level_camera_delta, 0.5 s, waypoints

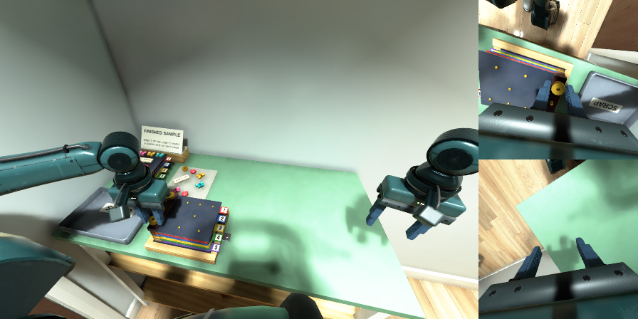R 345 371 233, 0 100 1, -90 0 44, 68. L -222 403 275, 0 100 -1, -99 0 11, 29. Base. Camera 1309, 0 61 79, 100 0 0

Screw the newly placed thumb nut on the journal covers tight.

R500500500 L500500500501368501500 B500500500
